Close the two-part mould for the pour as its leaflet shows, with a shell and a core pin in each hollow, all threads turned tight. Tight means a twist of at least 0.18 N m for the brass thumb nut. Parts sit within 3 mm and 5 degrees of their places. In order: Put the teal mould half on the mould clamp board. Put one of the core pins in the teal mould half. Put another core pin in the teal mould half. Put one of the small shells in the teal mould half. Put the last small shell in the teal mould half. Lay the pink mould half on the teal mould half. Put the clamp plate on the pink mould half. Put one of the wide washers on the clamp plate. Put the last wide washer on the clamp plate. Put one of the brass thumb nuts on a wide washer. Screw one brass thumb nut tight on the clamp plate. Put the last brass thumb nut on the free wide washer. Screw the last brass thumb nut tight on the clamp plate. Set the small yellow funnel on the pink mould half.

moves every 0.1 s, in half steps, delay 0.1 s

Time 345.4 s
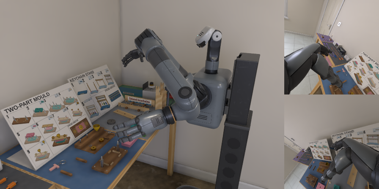C522 R483579596477542412405512530096t517487622i529606624m506607625r482607621e572627642 L485600433428546552559500581096t517513622i529394623m506393625r482393621e503537493

hold
R500496500 L500496500
R500488500e500488500 L500488500e500488500
R500476500e502476499 L500476500e499474498
R502464499e502464499 L500464500e499462498
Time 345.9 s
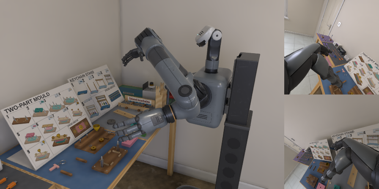C522 R483576596477542412405512530096t517487622i529606624m506607625r482607621e572624642 L485597433428546552559500581096t517513622i529394623m506393625r482393621e503534493

R502456499e500458500 L502456499e501458502
R500448500e496452501 L502448499e503458507
R500452500e496454501 L500452500e502460506
R500460500e500460500 L498460501e500460500
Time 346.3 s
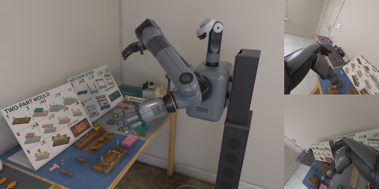C522 R483565596477542412405512530096t517487622i529606624m506607625r482607621e571614642 L485586433428546552559500581096t517513622i529394623m506393625r482393621e503525494

R500462500e502462499 L500462500e499460498
R500460500e500460500 L502460499e500460500
R500458500e500460500 L502458499e501460502
R500462500e500462500 L500460500e500460500
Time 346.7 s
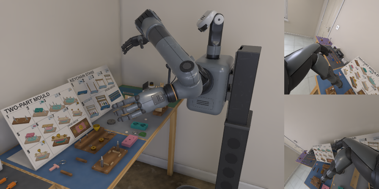C522 R483557596477542412405512530096t517487622i529606624m506607625r482607621e571607642 L485579433428546552559500581096t517513622i529394623m506393625r482393621e503518494

R500462500e502462499 L500462500e499460498
R500460500e502460499 L500462500e499460498
R502460499e502460499 L500462500e499460498
R502460499e500460500 L500460500e500460500
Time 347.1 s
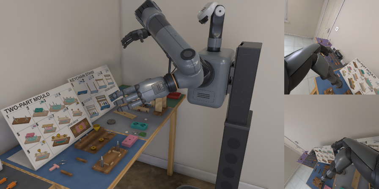C522 R483547596477542412405512530096t517487622i529606624m506607625r482607621e571596642 L485569433428546552559500581096t517513622i529394623m506393625r482393621e503507494

R500460500e500460500 L500458500e500460500
R500460500e500460500 L500458500e500458500
R500460500e500460500 L500460500e500458500
R500464500e502462499 L500464500e499460496
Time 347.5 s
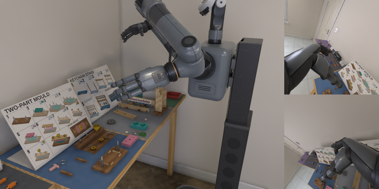C522 R483538596477542412405512530096t517487622i529606624m506607625r482607621e571587642 L485560433428546552559500581096t517513622i529394623m506393625r482393621e503498494

R500472500e506468498 L500474500e498462490
R500484500e504482499 L500486500e499476492
hold
L500498500
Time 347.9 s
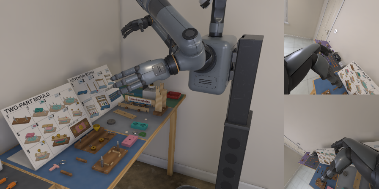C522 R483535596477542412405512530096t517487622i529606624m506607625r482607621e572583642 L485556433428546552559500581096t517513622i529394623m506393625r482393621e503492492

hold
hold
hold
hold
Lm500512501r501507501
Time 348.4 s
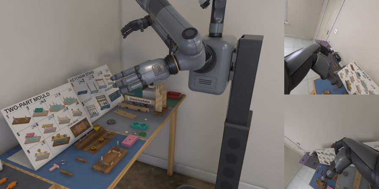C522 R483535596477542412405512530096t517487622i529606624m506607625r482607621e572583642 L485556433428546552559500581096t517513622i529394623m506393625r482393621e503493493

Lm500543489r503532498
Li500501500m500559465r505561475
Lm500545456r504557450
Lm500521465r502532453
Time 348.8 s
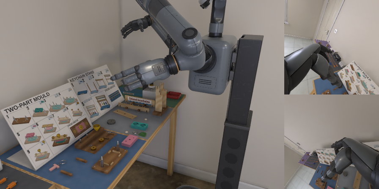C522 R483535596477542412405512530096t517487622i529606624m506607625r482607621e572583642 L485556433428546552559500581073t517513622i529395624m506451594r487453598e503493493

hold
Lm500502493r500501492
Lm500500496r500500495
Lm500500497
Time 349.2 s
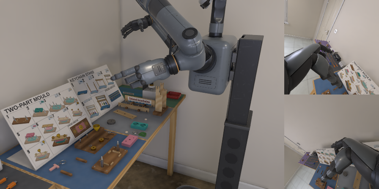C522 R483535596477542412405512530096t517487622i529606624m506607625r482607621e572583642 L485556433428546552559500581071t517513622i529395624m506456576r487461570e503493493

L502500499r500499497
L504498494497498499500
L507498491492496497500
L508496488490496496500e488514507
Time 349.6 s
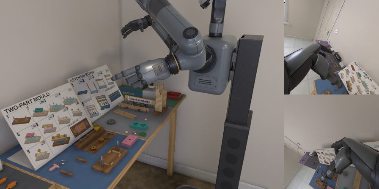C522 R483535596477542412405512530096t517487622i529606624m506607625r482607621e572583642 L486556432428548550558501582071t517513622i529395624m506456575r487460567e503493493

L511494485488494496500e483518505
L513494480485492495500e481518506
L516492476482492492500e480522508
L519488473479492491500e478526509
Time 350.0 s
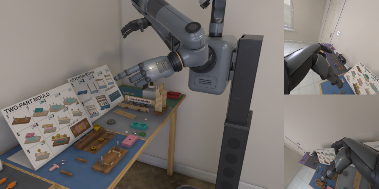C522 R483535596477542412405512530096t517487622i529606624m506607625r482607621e572583642 L488555428428555542554507584071t517513622i529395624m506456575r487460567e499496494

L519486473475490491500e476530510
L521482472472490490500e474534510
L524478473470490489500e471538509
L524472473467490487500e470544510
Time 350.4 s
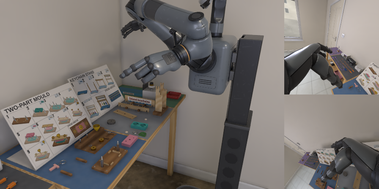C522 R483535596477542412405512530096t517487622i529606624m506607625r482607621e572583642 L493551420431569521548523585071t517513622i529395624m506456575r487460567e493505497

L524468473464490486500e470548510
L524464475462490485500e468552511
L521456478458490482500e470560510
L519452484456492481500e468566506
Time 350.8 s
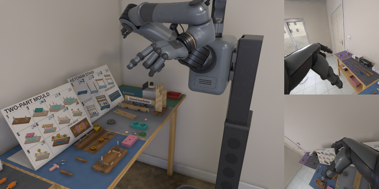C522 R483535596477542412405512530096t517487622i529606624m506607625r482607621e572583642 L499543414439579494546541579071t517513622i529395624m506456575r487460567e486517499

L515448490453494480500e470568506
L509444496450494477500e475574508
L503440503447496476500e477582503
L497438510446498472500e481586495
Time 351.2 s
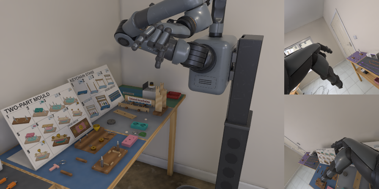C522 R483535596477542412405512530096t517487622i529606624m506607625r482607621e572583642 L502530412454580460552560561071t517513622i529395624m506456575r487460567e480533500

L488438518445500470500e485588495
L479440528444502469500e491592493
L470444538442504468500e497598488
L459452547441506466500e505604485
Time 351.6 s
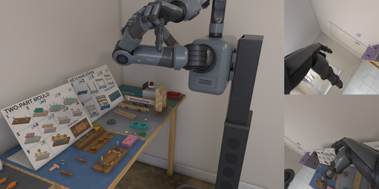C522 R483535596477542412405512530096t517487622i529606624m506607625r482607621e572583642 L499518416470567432566566536071t517513622i529395624m506456575r487460567e478548498

L449460555441508461500e511604480
L441472563440512459500e519604473
L433488570442514459500e529602471
L427504577443516454500e536602471
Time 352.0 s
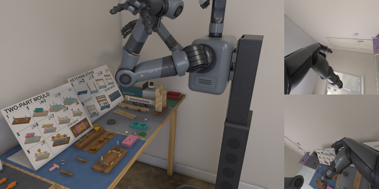C522 R483535596477542412405512530096t517487622i529606624m506607625r482607621e572583642 L485509431480533408587548499071t517513622i529395624m506456575r487460567e482578492

L423520581441520450500e545600467
L420538584440522447500e556596462
L420558586438524443500e565592459
L423576587434528438500e572586454
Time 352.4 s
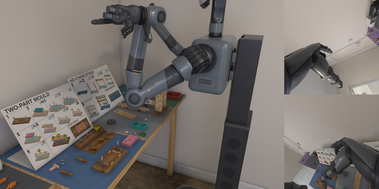C522 R483535596477542412405512530096t517487622i529606624m506607625r482607621e572582642 L467516450471497404596502471071t517513622i529395624m506456575r487460567e494599484

L426594588427532432500e580576453
L430612589422536426500e584568447
L441630589419540423500e590556444
L456652589417546422500e598548443
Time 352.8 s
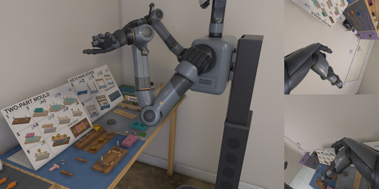C522 R483535596477542412405512530096t517487622i529606624m506607625r482607621e572583642 L451540471438470428569435468071t517513622i529395624m506456575r487460567e513615472

R502500499 L472672587418552419500e602540444
L495686579422558419500e605528445
L521698573429562421500e610518447
L551708568436566422500e612508451
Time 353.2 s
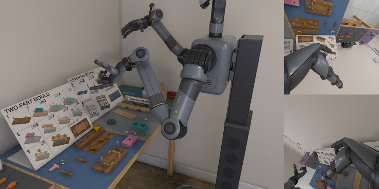C522 R483535596477542412405512530096t517487622i529606624m506607625r482607621e572583642 L449582491403490478509401505071t517513622i529395624m506456575r487460567e537621459

L581712567449570421500e612496451
L614718575471570423500e607484450
L631702594510550433500e584474451
L601638595542512455500e535478464
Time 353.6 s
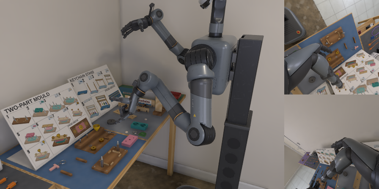C522 R483535596477542412405512530096t517487622i529606624m506607625r482607621e572583642 L469626506409537520470410533071t517513622i529395624m506456575r487460567e556620450

L553570578553480472500e494488479
L519532563555464480500e473494487
L505516556551460482500e466496490
L503508550547460483500e465496493
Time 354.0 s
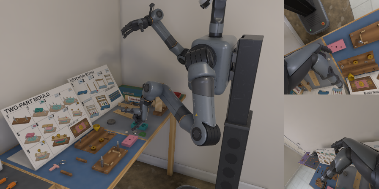C522 R483535596477542412405512530096t517487622i529606624m506607625r482607621e572583642 L481642524415548522449415487071t517513622i529395623m506456575r487460567e557616444

L504504546545460482500e467496492
L505504543543462478500e467494492
L505504543540464477500e467494494
L506504541536466477500e467494494
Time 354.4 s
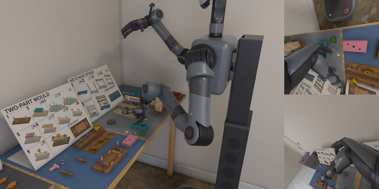C522 R483534596477542412405512530096t517487622i529606624m506607625r482607621e572583642 L483644534418556513446434447071t517513622i529395623m506456575r487460567e550615443

L509502537533468476500e470494495
L512502534533470474500e474492493
L512502534530474473500e476492495
L513502532526476474500e477492496
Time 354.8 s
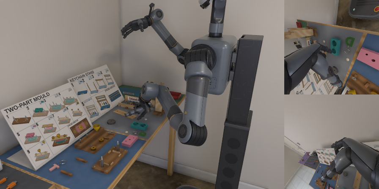C522 R483535596477542412405512530096t517487622i529606624m506607625r482607621e572583642 L486646542428569510451460422071t517513622i529395623m506456575r487460567e544614442

L513500527524476473500e477494496
L512500525522478474500e479494496
L512498525521480477500e481492497
L511500522519482477500e484492498
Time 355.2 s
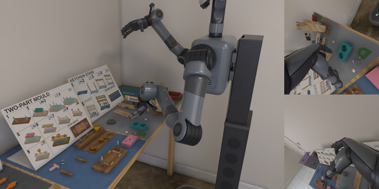C522 R483535596477542412405512530096t517487622i529606624m506607625r482607621e572583642 L489646548441580510461483410071t517513622i529395623m506456575r487460567e539613442

L510500520517484478500e486494497
L509498518513484480500e486496497
L508498514510486483500e488496498
L507498512509490485500e490496497
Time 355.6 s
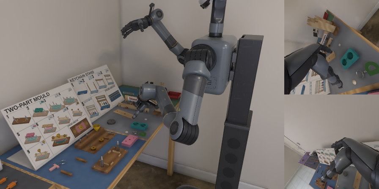C522 R483535596477542412405512530096t517487622i529606624m506607625r482607621e572583642 L492646552453587512471498404071t517513622i529395623m506456575r487460567e536612441

L506498510510492487500e492496497
L506498509506492489500e493496499
L504498505505494491500e496498500
L503500503504496494500
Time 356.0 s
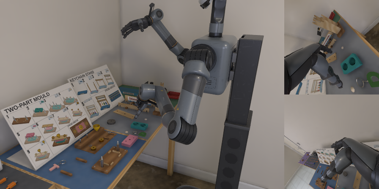C522 R483535596477542412405512530096t517487622i529606624m506607625r482607621e572583642 L493646554459590515477505403071t517513622i529395623m506456575r487460567e535611441

L503500501
hold
hold
L500504500i500501501
L498526501t500494502i499511502
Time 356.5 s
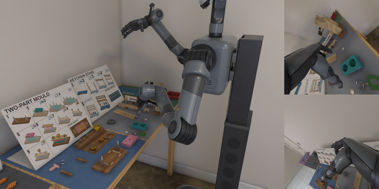C522 R483535596477542412405512530096t517487622i529606624m506607625r482607621e572583642 L494646554460591515477506403071t517513622i529395624m506456575r487460567e535612441

L498548501t500489502i498517502
L500554500499502498500t500488501i499514500
L500550500t500488500i499510499
L500540500498500501500t500490500i500503500
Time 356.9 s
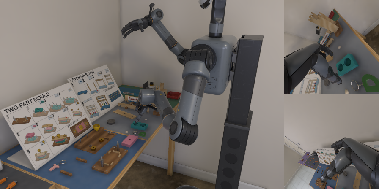C522 R483535596477542412405512530096t517487622i529606624m506607625r482607621e572583642 L494655554461591515477506403053t517503624i527410625m506456575r487460567e536612442

L502530499t500497500i500504500
L502516499t500486500i499516499m500500498r500500498
Lt500499500i500501500m500499500r500501500
L500500500t500488499i499509499m500500499r500500499
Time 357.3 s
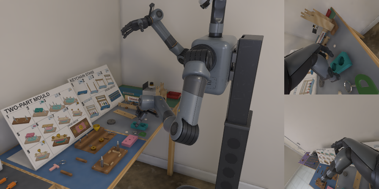C522 R483535596477542412405512530096t517487622i529606624m506607625r482607621e572583642 L494661554461591514477505403034t517490624i526423625m506456574r487460566e538613442

Lt500503499i501492500m500500501r500500501
Lt500503500
L500504500
L498510501
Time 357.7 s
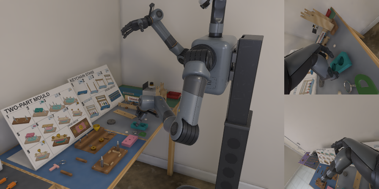C522 R483535596477542412405512530096t517487622i529606624m506607625r482607621e572583642 L494661554461591514477505403038t517491624i527417625m506456575r487460566e538613442

L498512501
L500510500
L500510500
L500512500502500499500
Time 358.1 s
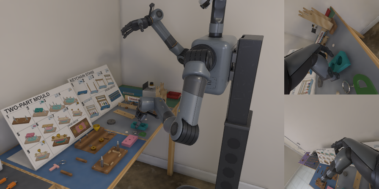C522 R483535596477542412405512530096t517487622i529606624m506607625r482607621e572583642 L493664554461591514477505403040t517492624i527415625m506456575r487460567e538614443

L500512500
L500508500
hold
hold
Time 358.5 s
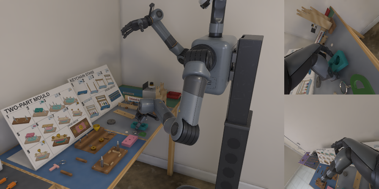C522 R483535596477542412405512530096t517487622i529606624m506607625r482607621e572583642 L493666554461591515477506403040t517492624i527415625m506456575r487460567e538614443

hold
Lt500495500i500506500
hold
hold
Lt500498500i500505500
